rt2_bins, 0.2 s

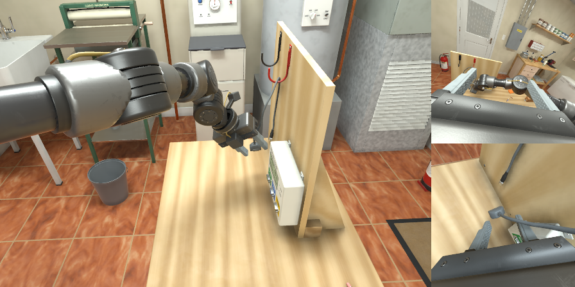R 785 -152 112, 58 -18 -79, 49 -70 52, 53. L 438 60 611, 59 -79 -17, -78 -61 13, 110. Camera 295 -626 619, 49 65 -59, 78 -62 -4

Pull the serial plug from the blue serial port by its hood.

0 104 136 142 119 133 143 102 128 128 128 128 128 128 0
